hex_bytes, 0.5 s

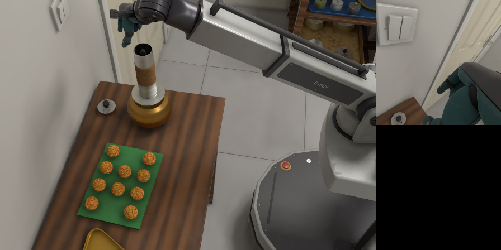R -183 856 917, -30 95 -8, -28 -1 96, 23, tips 15 20 122, 15 81 123, 7 35 83, -8 30 75, -18 31 67. Camera 1219, 0 81 58, 100 0 0

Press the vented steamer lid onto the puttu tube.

9FC924A4C9B184F3EFC368008008008007CF80080181182280080580E7FC80C819
